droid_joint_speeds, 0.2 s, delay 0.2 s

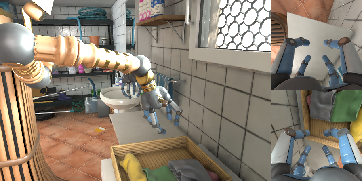R joints 92 110 -95 120 92 -55 -103, 614 -534 258, 42 -1 -91, -63 72 -30, 71, tips 0 -45 179, 45 0 179, 0 46 179, -46 0 179. L joints 49 97 -95 107 92 -80 -66, 682 217 181, 7 -1 -100, 56 83 3, 72, tips 0 46 179, 45 0 179, 0 -46 179, -46 0 179. Torso joints 278. Base. Camera 252 -1242 611, 29 92 -25, 95 -30 -1

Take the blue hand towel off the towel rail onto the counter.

[-0.31, 0.10, 0.14, 0.04, 0.01, -0.17, 0.42, 0.63, 0.000, 0.000, 0.000, 0.000, 0.000, 0.000, 0.000, 0.000, 0.000, 0.000, 0.000, 0.000, -0.02, 0.11, 0.12, 0.04, 0.03, -0.02, 0.39, 0.63, 0.000, 0.000, 0.000, 0.000, 0.000, 0.000, 0.000, 0.000, 0.000, 0.000, 0.000, 0.000, -0.006, 0.000, 0.000, 0.00]
